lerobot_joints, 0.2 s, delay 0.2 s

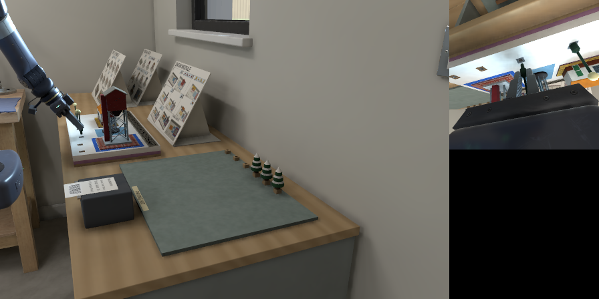R joints -59 30 115 -65 33 115, 358 279 80, 57 0 -82, 0 100 0, 13. Torso joints 512. Base. Camera 303 -1121 452, 39 86 -33, 91 -40 1
{"j1.pos": -58.7, "j2.pos": 30.5, "j3.pos": 114.5, "j4.pos": -65.3, "j5.pos": 32.9, "j6.pos": 114.8, "grip.pos": 12, "t1.pos": 511.7, "forward.pos": 0.0, "left.pos": 0.0, "turn_left.pos": 0.0}

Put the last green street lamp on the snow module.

{"j1.pos": -58.8, "j2.pos": 31.2, "j3.pos": 114.5, "j4.pos": -65.4, "j5.pos": 32.9, "j6.pos": 115.1, "grip.pos": 8, "t1.pos": 511.7, "forward.pos": 0.0, "left.pos": 0.0, "turn_left.pos": 0.0}
